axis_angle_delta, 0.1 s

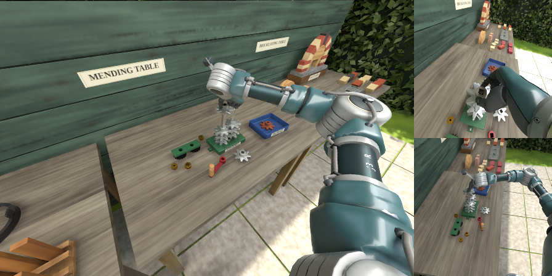R 629 -328 243, 46 6 -89, 16 -99 2, 13, tips 15 27 124, 15 66 125, 6 45 63, -11 42 56, -22 42 51. Base. Head -23 42. Camera 131 -37 575, 68 -28 -68, -39 -92 0

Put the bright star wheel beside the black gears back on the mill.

position: 0.0 0.0 -0.3; gripper: 0.0; thumb: 0.4 3.6 -1.6; index: 0.7 -3.6 -1.7; middle: 0.0 0.0 0.0; ring: 0.0 0.0 0.0; little: 0.0 0.0 0.0
base: 0.0 0.0 0.0
